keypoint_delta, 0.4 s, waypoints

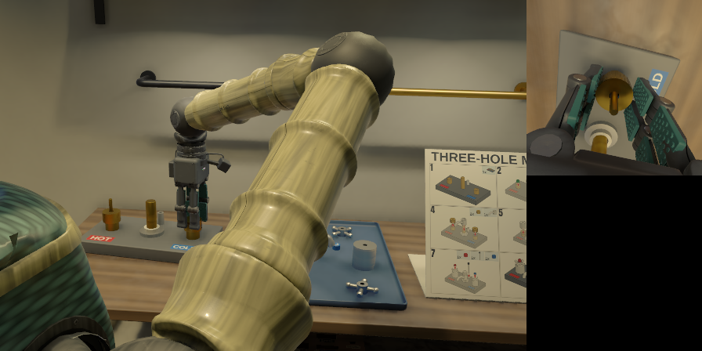R -151 456 1108, 0 100 0, -25 0 -97, 39. Base. Camera 536, 1 30 95, 100 -2 0

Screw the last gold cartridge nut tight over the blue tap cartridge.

R500500500499500490502500510
